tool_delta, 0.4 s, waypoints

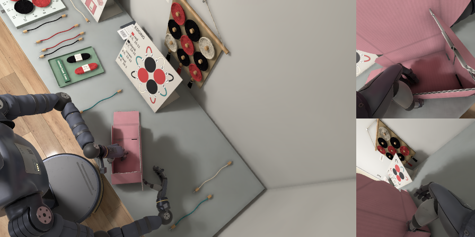R 78 1284 161, -75 8 65, 66 13 74, 67, tips 11 1 121, 21 83 126, 4 83 125, -12 83 121, -28 85 109. L -93 1348 236, 4 98 -18, -91 -4 -42, 43, tips 11 -10 124, 21 -65 125, 5 -72 124, -13 -66 121, -27 -68 109. Camera 2169, 16 93 34, 99 -17 0

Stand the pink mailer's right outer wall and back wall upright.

R501498511500502507497t499503500i500500500m500500500r500500500l500501500 L499499518497503497486t504492500i500500500m500495501r500500500l500500500
